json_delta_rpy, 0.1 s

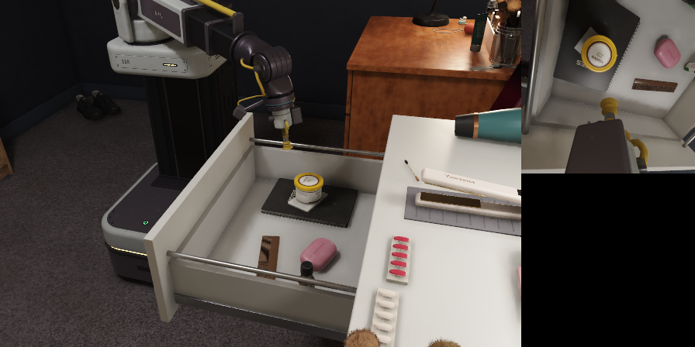R 439 551 164, 11 20 -98, 79 58 20, 40. Camera 1360 806 687, -80 -28 -53, -31 95 -4

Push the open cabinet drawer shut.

{"arm": {"position": {"x": 6.1, "y": -17.7, "z": 10.1}, "rotation": {"roll": 3.1, "pitch": -1.4, "yaw": -1.8}}}
